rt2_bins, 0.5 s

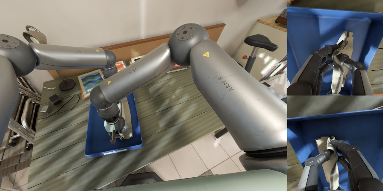R 408 97 64, 0 -1 -100, -8 100 -1, 2, tips 0 -11 144, 23 -2 145, 0 8 148, -23 -1 144. L 630 114 68, 1 1 -100, 7 -100 -1, 4, tips 0 12 144, 23 0 145, 0 -10 147, -23 0 145. Base. Camera 161 -7 662, 63 -7 -78, -10 -99 0

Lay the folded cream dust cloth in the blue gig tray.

0 126 156 101 128 128 128 254 128 128 128 128 128 128 128 128 128 128 128 128 126 156 101 127 128 128 255 128 128 128 128 128 128 128 128 128 128 128 128 128 128 128
